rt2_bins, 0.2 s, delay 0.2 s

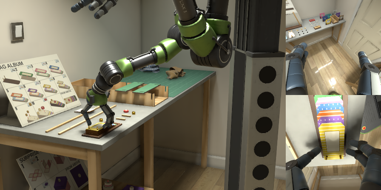R 484 -137 38, 0 1 -100, -87 49 1, 64, tips 0 -39 138, 12 46 141, -12 38 138. L 490 419 523, 76 31 -57, 38 -92 1, 126, tips 0 75 145, 12 -74 147, -12 -74 147. Base. Camera 447 1435 547, -9 -97 -24, -100 10 0

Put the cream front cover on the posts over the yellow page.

0 128 128 128 128 128 128 132 128 128 128 128 128 128 128 128 128 128 128 128 128 128 128 0 128 128 128 128 128 128 128 128 128 128 128 128
